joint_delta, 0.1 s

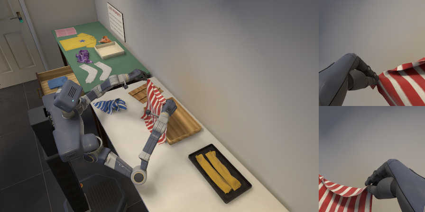R joints 44 70 -42 88 86 -42 11, 623 -146 1195, 44 77 -46, 69 4 72, 0, tips 14 41 125, 23 49 125, 4 48 126, -13 47 122, -28 49 110. L joints 36 81 -48 103 23 -71 42, 622 163 1195, 76 -4 -65, -65 3 -76, 0, tips 14 -43 125, 23 -47 125, 3 -55 127, -13 -47 122, -27 -48 109. Torso joints 485. Base. Camera 8 -1096 2159, 38 65 -66, 87 -50 0

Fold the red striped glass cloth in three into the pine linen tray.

R489493500480506503480500t502519493i496491496m501494497r500501500l500500500 L495485490486483522499500t503479492i497509496m501510495r500500500l500500500 B500500500
